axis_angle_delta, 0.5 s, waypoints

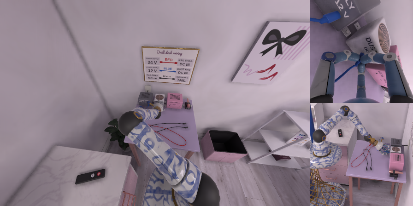R 670 160 44, 83 -7 -55, 21 -88 43, 7, tips 0 -14 132, 6 3 129, -12 6 132. Base. Head 4 46. Camera 20 156 743, 70 4 -72, 6 -100 0

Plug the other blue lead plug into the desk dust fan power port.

position: -0.7 0.1 -0.3; rotation: -0.09 -1.00 0.01 6.7; gripper: 1.3; thumb: 0.0 -0.4 0.0; index: 0.3 0.2 0.0; middle: -0.2 0.1 0.0
base: 0.0 0.0 0.0
